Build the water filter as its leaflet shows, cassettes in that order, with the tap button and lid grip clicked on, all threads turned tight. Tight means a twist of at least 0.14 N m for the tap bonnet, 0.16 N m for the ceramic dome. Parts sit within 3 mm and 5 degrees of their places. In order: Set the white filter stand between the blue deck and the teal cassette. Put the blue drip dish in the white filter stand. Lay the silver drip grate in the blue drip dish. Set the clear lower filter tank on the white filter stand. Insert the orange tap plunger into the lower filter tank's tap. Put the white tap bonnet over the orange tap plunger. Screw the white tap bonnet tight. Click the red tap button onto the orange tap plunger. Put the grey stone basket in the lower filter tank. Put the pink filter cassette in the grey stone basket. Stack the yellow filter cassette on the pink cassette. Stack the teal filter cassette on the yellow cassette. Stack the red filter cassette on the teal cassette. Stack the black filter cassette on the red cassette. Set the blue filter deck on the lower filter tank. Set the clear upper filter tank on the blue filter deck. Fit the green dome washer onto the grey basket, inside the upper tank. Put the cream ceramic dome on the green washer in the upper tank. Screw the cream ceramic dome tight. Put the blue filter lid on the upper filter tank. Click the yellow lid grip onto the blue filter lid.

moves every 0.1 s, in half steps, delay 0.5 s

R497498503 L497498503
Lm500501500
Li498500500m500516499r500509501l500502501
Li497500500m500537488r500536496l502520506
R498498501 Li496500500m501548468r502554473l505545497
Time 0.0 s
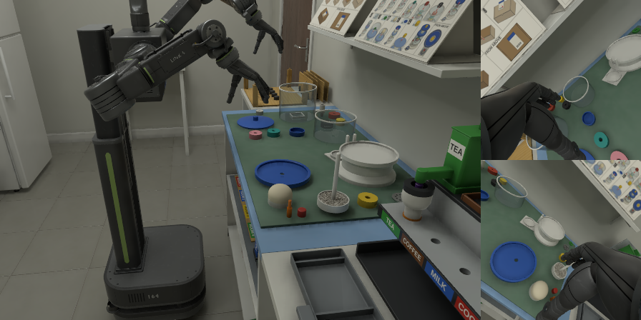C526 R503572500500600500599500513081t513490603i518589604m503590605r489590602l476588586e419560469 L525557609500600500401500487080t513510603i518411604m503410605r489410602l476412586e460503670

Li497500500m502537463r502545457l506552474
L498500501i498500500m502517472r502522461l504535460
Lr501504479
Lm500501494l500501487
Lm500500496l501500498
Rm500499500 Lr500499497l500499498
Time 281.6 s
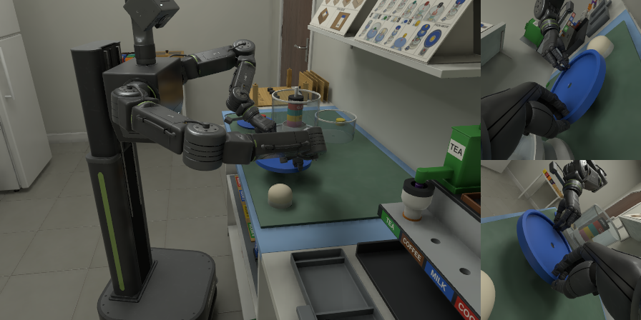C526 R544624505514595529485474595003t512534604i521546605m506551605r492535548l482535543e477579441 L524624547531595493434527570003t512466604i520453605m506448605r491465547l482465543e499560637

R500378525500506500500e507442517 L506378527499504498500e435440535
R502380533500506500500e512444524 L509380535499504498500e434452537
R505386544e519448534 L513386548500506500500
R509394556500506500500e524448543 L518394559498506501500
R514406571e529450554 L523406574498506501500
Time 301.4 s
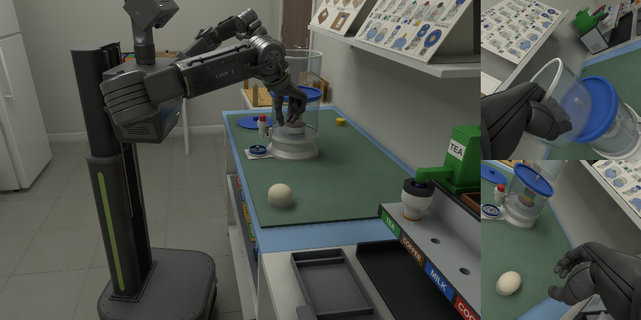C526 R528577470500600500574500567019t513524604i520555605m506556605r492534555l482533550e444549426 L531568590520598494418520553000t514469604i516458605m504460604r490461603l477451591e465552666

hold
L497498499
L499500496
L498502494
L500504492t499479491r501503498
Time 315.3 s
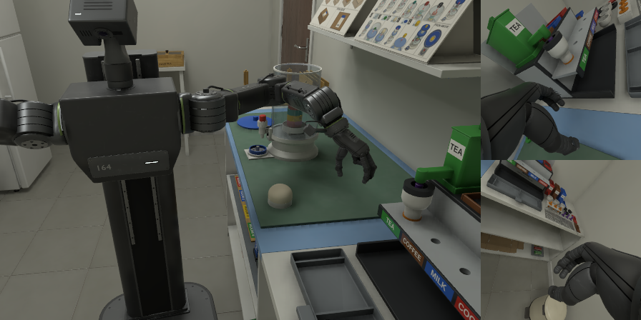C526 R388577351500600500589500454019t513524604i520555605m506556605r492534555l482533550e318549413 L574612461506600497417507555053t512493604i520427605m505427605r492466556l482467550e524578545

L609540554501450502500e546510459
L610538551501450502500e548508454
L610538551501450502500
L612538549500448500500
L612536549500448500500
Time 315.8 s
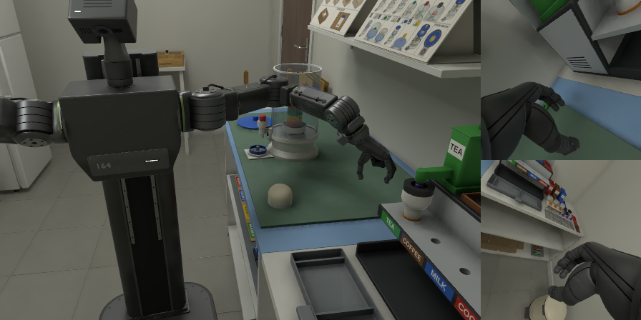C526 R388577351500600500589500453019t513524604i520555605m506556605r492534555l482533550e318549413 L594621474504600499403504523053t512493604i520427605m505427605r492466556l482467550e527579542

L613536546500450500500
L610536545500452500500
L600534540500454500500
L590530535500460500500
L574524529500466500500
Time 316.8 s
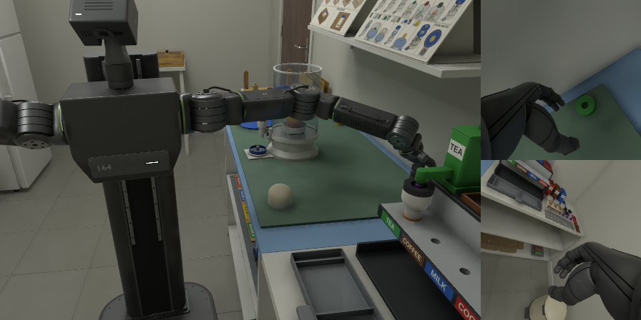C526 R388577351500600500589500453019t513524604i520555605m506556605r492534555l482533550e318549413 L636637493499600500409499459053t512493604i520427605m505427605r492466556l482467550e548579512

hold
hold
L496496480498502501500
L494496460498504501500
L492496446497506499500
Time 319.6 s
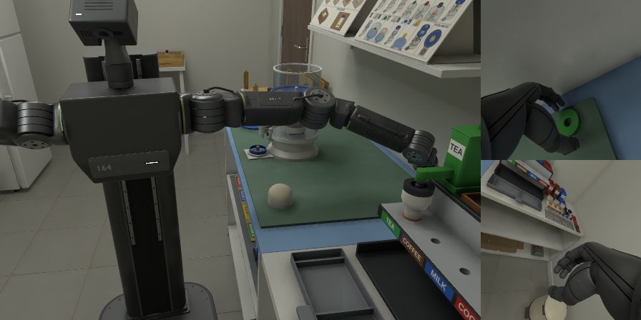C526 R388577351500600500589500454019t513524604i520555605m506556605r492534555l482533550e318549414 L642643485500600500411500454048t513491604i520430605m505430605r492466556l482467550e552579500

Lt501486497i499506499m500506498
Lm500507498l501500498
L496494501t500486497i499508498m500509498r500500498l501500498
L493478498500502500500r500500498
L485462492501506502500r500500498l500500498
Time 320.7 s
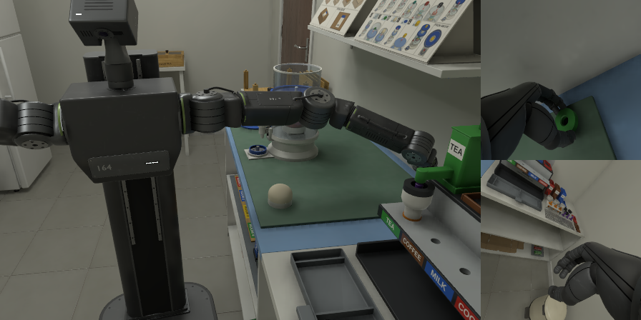C526 R388577351500600500589500454019t513524604i520555605m506556605r492534555l482533550e318549414 L640641484500600500410500455033t512483604i520438605m505437605r492467551l482467546e551578504

L393418439500544500500e471460555
Re502496499 L392418437501544502500e472442544
L390420436501544502500e475436535
L392420435501544502500r500499499l500499499e474430531
L392422435499544503500e476424522
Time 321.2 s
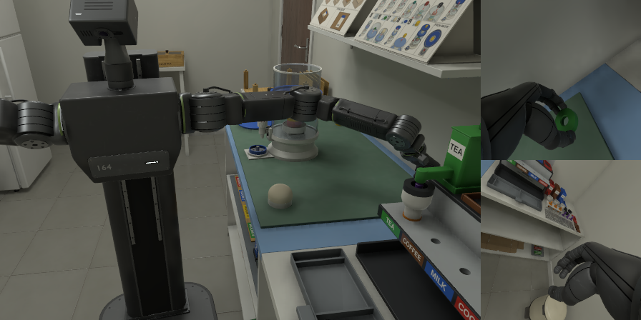C526 R388577351500600500589500454019t513524604i520555605m506556605r492534555l482533550e318549413 L625627475500600500403500477033t512483604i520438605m505437605r492466549l482467544e544580521

L392422435499546503500e476420516
L392422435499546503500e475414508
L390422436501546502500r499499500e475414501
L389422434501544502500e479426498
L390422436501544504500e482438495
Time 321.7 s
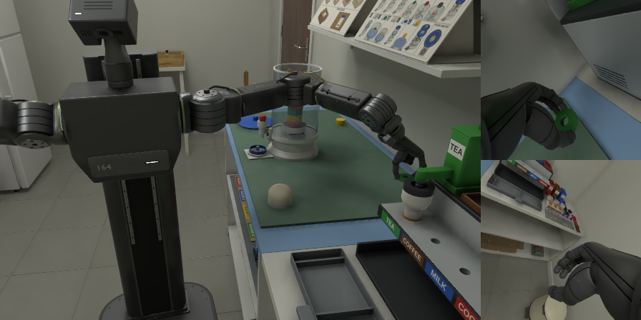C526 R388577351500600500589500453019t513524604i520555605m506556605r492534555l482533550e318549414 L604611463501600500400501505033t512483604i520438605m505437605r492465547l482466543e539568529

L391424433499544504500e486446490
L393424433499546504500e487444485
L393426433499546503500e492452480
L393426433499546503500e492448475
L391426431499544503500e499456469
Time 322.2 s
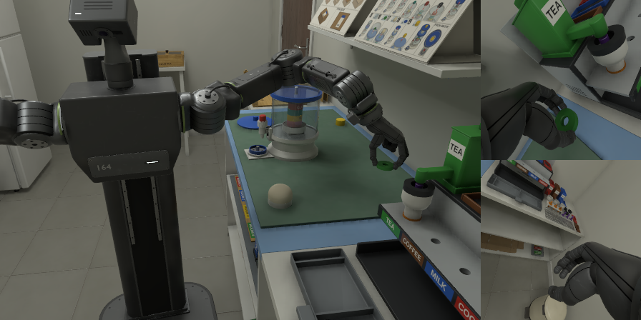C526 R388577351500600500589500453019t513524604i520555605m506556605r492534555l482533550e318549414 L584596451501600500406501535033t512483604i520438605m505437605r491464547l482465542e534552530

L392428429499544503500e497448463
L391430427499544503500e503456455
L393432426499546503500e507460450
L393434425499546503500e499450444
L392436423499546503500e497446438
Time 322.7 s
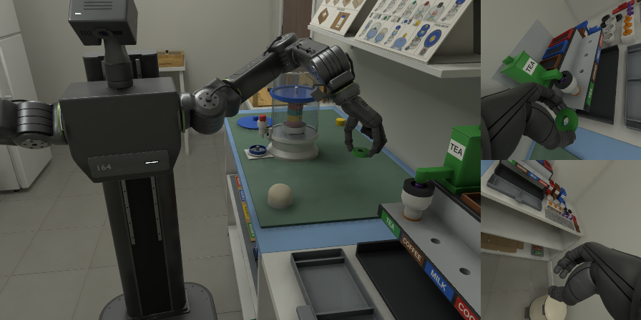C526 R388577351500600500589500453019t513524604i520555605m506556605r492534555l482533550e318549414 L563581438501600501421500561033t512483604i520438605m505437605r491464547l482465542e532542526

L391438421499544503500e495444430
L392440416499544504500e501452422
L394444414499544504500t502486497e503458415
L395448411499544504500
L396454409497544505500
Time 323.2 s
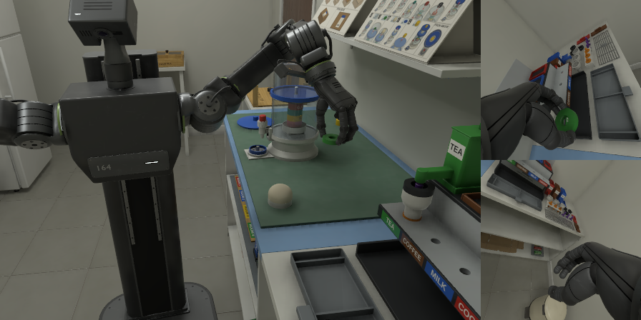C526 R388577351500600500589500453019t513524604i520555605m506556605r492534555l482533550e318549414 L542568424501600501442500581033t512483604i520438605m505437605r491464547l482465542e531532517

L400458408497544503500
L409468411497540503500e495474403
L422476418499536503500e498486406
L436486430499530504500e505498415
L453492443499524504500e507506429
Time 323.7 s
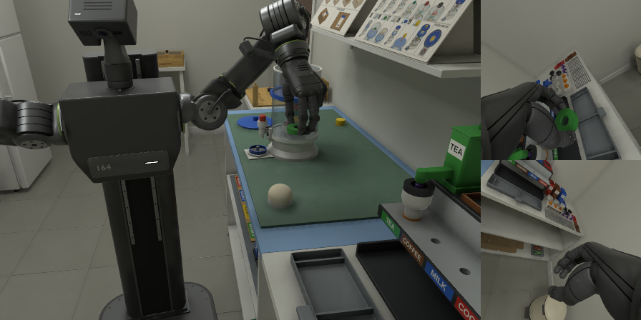C526 R388577351500600500589500453019t513524604i520555605m506556605r492534555l482533550e318549414 L522556407501600501468499595033t513483604i520438605m505437605r491464547l482465542e530522500

L470496463e509508453
L484498482497508503500
L494498495
hold
hold
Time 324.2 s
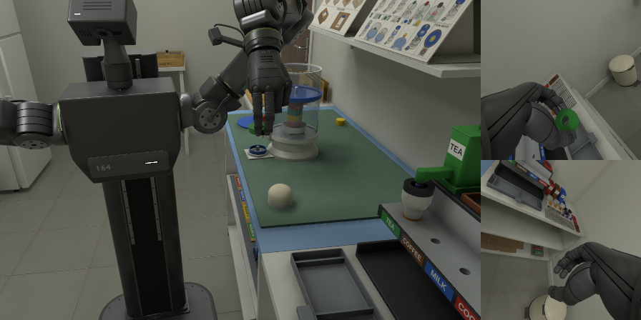C526 R388577351500600500589500453019t513524604i520555605m506556605r492534555l482533550e318549414 L505551391501600501492499600033t513483604i520438605m505438605r491464547l482465542e529518483

hold
hold
hold
L501500504
L503500503t500485497
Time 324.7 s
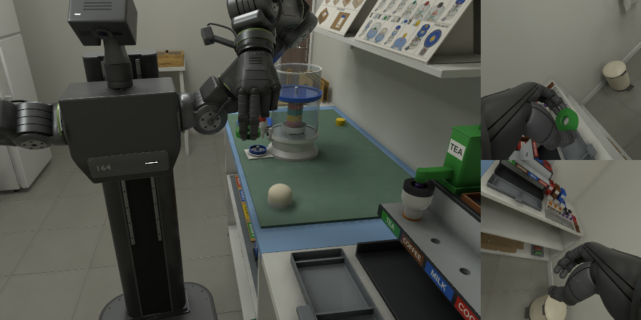C526 R388577351500600500589500453019t513524604i520555605m506556605r492534555l482533550e318549414 L502551387500600500497500600033t513483604i520438605m505438605r491464547l482465542e529519480

hold
hold
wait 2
B497500504
B489500517
L500498506 B477500535
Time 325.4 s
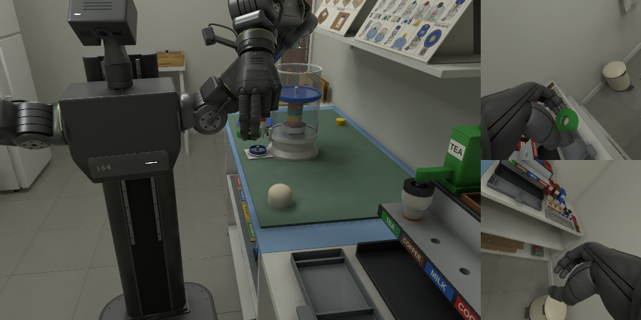C526 R388577351500600500589500453019t513524604i520555605m506556605r492534555l482533550e318549414 L503551387500600500497500600033t513483604i520438605m505437605r491464547l482465542e530520480

B467500552
B459500562
B456500567
B457499566
B463499558
B471500545
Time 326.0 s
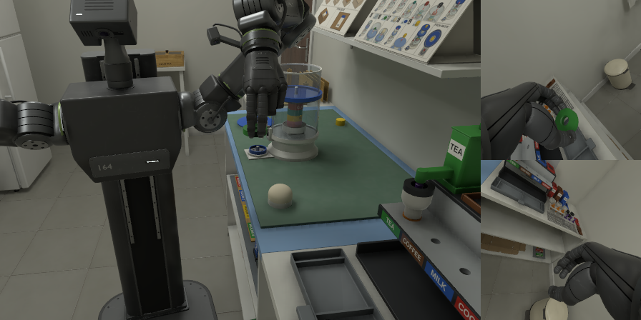C526 R396578354500600500591500460019t513524604i520555605m506556605r492534555l482533550e322549413 L508551398500600501490499600033t513483604i520438605m505437605r491464547l482465542e528520498

B483500527
B492501513
L501500496502500499500 B492504515
B484510530
L501498510 B473514548
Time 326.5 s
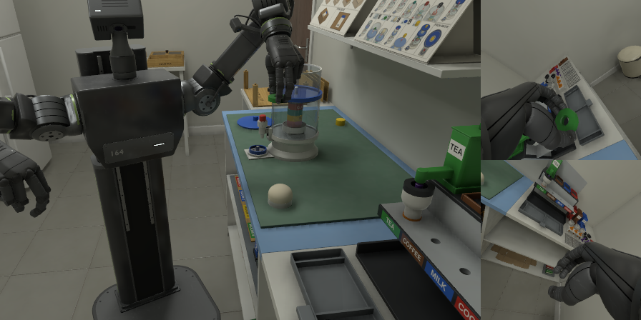C526 R420576373500600500598500481019t513524604i520555605m506556605r492534555l482533550e336549413 L519551442500600500469500595033t513483604i520438605m505437605r491464547l482465542e518520540

B465518560
B461519567
L497498505 B462519566
B466517560
B474513548
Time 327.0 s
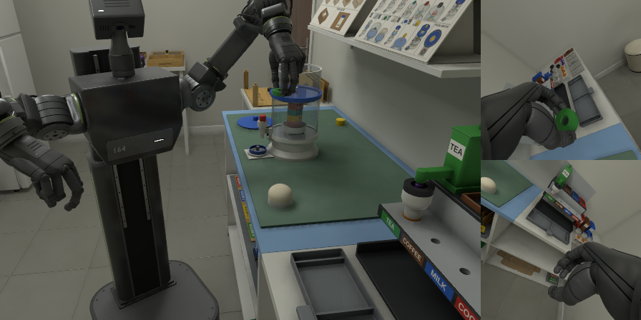C526 R431578379500600501599500490019t513524604i520555605m506556605r492534555l482533550e344549414 L524551456500600501460499592033t513483604i520438605m505437605r491464547l482465542e513519558

B483509531
B492504514
B495506513
B492513526
B485522544
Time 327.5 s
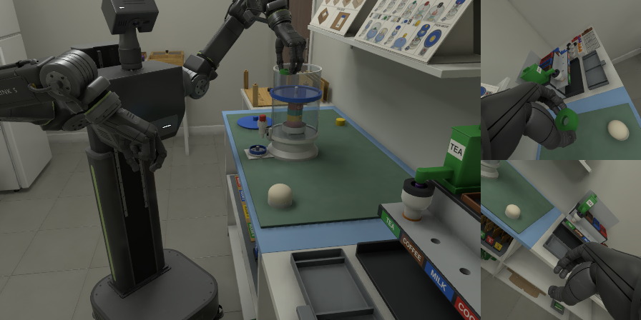C526 R457577411500600500599500512019t513524604i520555605m506556605r492534555l482533550e365549422 L531551506500600500441500580033t513483604i520438605m505437605r491464547l482465542e499519599

B479529558
B475533566
B474534567
B477531562
B481526553
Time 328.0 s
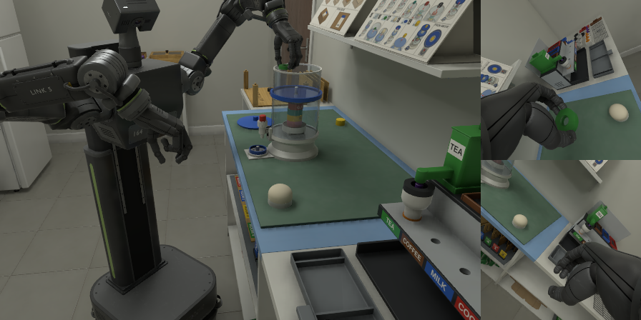C526 R468578420500600501598499521019t513524604i520555605m506556605r492534555l482533550e376549427 L532551521500600501434499575033t513483604i520438605m505437605r491464547l482465542e492519616

B487519538
B493510520
hold
hold
hold
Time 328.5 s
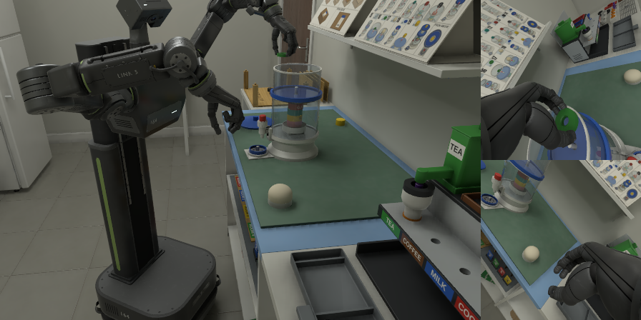C526 R494576461500600500591500543019t513524604i520555605m506556605r492534555l482533550e403549443 L534551575500600500419500558033t513483604i520438605m505437605r491464547l482465542e474519653

hold
hold
hold
hold
hold
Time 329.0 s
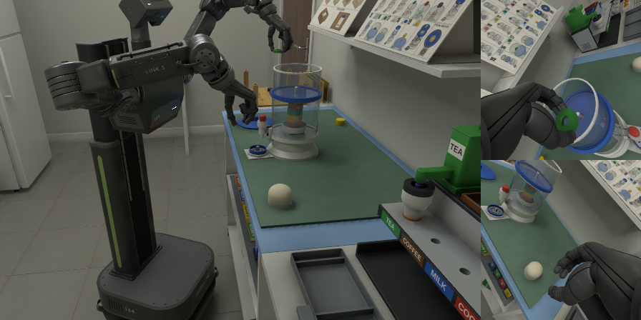C526 R498577468500600500588500547019t513524604i520555605m506556605r492534555l482533550e407549446 L533551584500600500416499554033t513483604i520438605m505437605r491464547l482465542e471519659

hold
hold
hold
L510514499
L521528493
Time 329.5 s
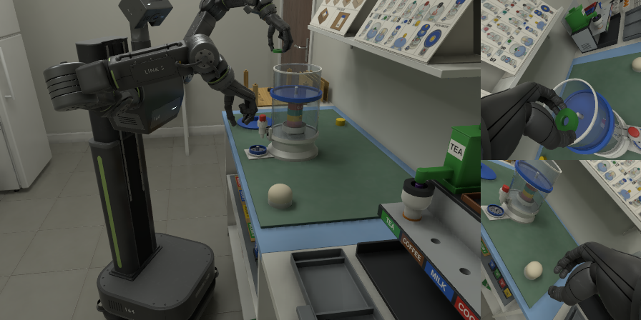C526 R498577469500600500588500547019t513524604i520555605m506556605r492534555l482533550e407549446 L532551585500600500416500554033t513483604i520438605m505437605r491464547l482465542e471519659

L536548487
L547562483
L555576481e553524481
L557584482e559532482
L553584483
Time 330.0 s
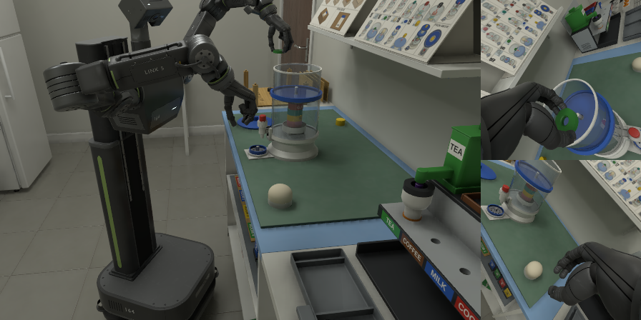C526 R498577469500600500588500547019t513524604i520555605m506556605r492534555l482533550e407549446 L534553584500600500416499554033t513483604i520438605m505437605r491464547l482465542e472520658

L546580486
L532570488
L520558492
L510538497
L504520501497500499500
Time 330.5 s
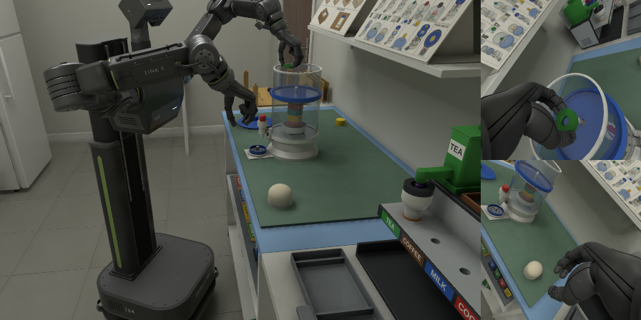C526 R498577469500600500588500547019t513524604i520555605m506556605r492534555l482533550e407549446 L544567580499600501416499554033t513483604i520438605m505437605r491464547l482465542e481524654

hold
hold
hold
hold
L498500501
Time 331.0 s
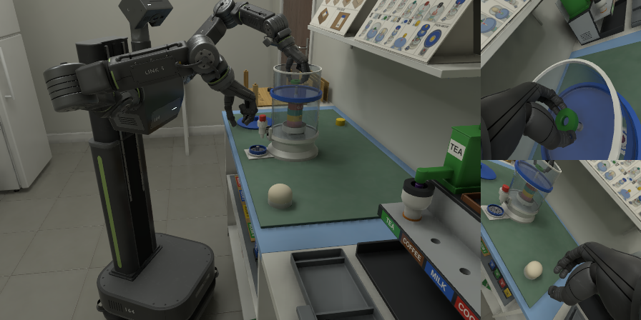C526 R498577469500600500588500547019t513524604i520555605m506556605r492534555l482533550e407549446 L549578578500600500416499554033t513483604i520438605m505437605r491464547l482465542e485526652

L497504499502500499500
L497508499t499485497
L497510499e511508501
L498510501e512514505
L498512501e513518508
L499514503
L498514501t502485497
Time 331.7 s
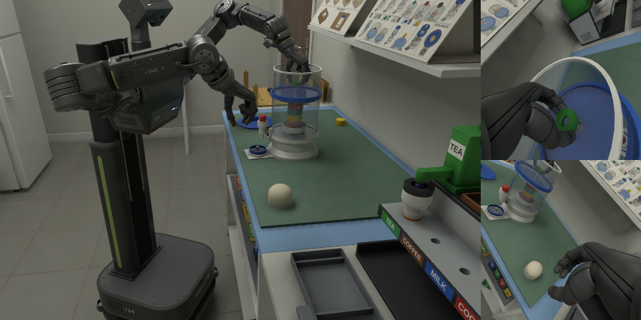C526 R498577469500600500588500547019t513524604i520555605m506556605r492534555l482533550e407549446 L549578578500600500416500554033t513483604i520438605m505437605r491464547l482465542e486526652

L498512501499500498500
L498514501
L498514501
L499514503
L499514503
